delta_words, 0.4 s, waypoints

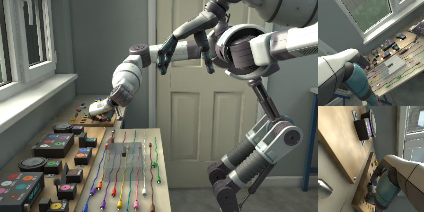R -296 456 1493, -6 68 73, -100 -8 -1, 4, tips 25 40 134, 27 73 136, 9 55 84. L 85 118 921, 0 100 0, 100 0 -1, 119, tips 22 14 152, 30 -130 154, 6 -130 154. Base. Camera 487, 0 25 97, 100 0 0

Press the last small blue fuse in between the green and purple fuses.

R down 3 near 1 close 4t500503499i501498499m500500500 B500500500
